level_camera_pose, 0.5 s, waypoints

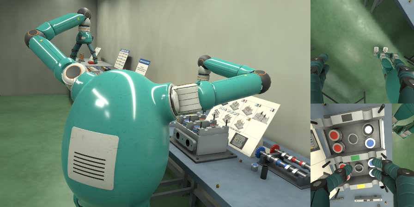R 249 332 1281, 0 100 0, -95 0 -31, 37, tips 0 -28 146, 12 26 147, -12 26 147. L -380 145 1454, 0 100 0, 93 0 -36, 126, tips 0 75 145, 12 -74 147, -12 -74 147. Base. Camera 1400, 2 24 97, 100 -7 0
R562583570500600500405500469037t500500500i500500500m500500500 L405536614500600500593500464126t500500500i500500500m500500500 B500500500

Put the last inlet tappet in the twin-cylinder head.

R597592538500600500401500513038i500501500 L405536613500600500593500464126
